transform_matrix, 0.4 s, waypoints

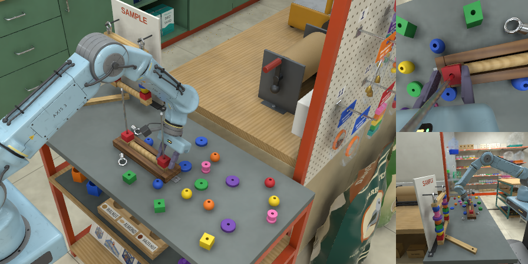R 562 -50 51, -50 0 -87, 0 100 0, 42. Camera -66 -765 963, 57 51 -65, 68 -73 2
matrix: -0.868 -0.001 -0.497 0.562 0.000 1.000 -0.002 -0.050 0.497 -0.001 -0.868 0.051; gripper: 0.042

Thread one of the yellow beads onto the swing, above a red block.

matrix: -0.906 -0.166 -0.389 0.588 -0.153 0.986 -0.064 -0.056 0.394 0.001 -0.919 0.162; gripper: 0.045
